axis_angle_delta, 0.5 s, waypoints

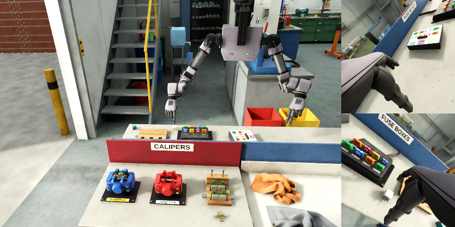R 497 -437 80, 0 0 -100, 100 9 0, 68, tips 15 -11 123, 25 101 125, 5 44 74, -11 40 66, -27 37 59. L 500 330 148, 0 0 -100, -90 44 0, 96, tips 15 12 123, 26 -105 125, 5 -106 126, -11 -40 66, -27 -38 59. Base. Camera 1979 -107 884, -87 -21 -45, -22 98 -3

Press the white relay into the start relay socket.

right position: 0.3 0.3 -0.6; rotation: 0.00 0.00 -1.00 36.9; gripper: 3.8; thumb: 0.0 2.1 -0.8; index: -0.2 -2.2 -1.4; middle: 0.0 0.0 0.0; ring: 0.0 0.0 0.0; little: 0.0 0.0 0.0
left position: 0.0 0.0 0.0; thumb: 0.0 0.0 0.0; index: 0.1 0.0 0.0; middle: 0.0 0.0 0.0; ring: 0.0 0.0 0.0; little: 0.0 0.0 0.0
base: 0.0 0.0 0.0
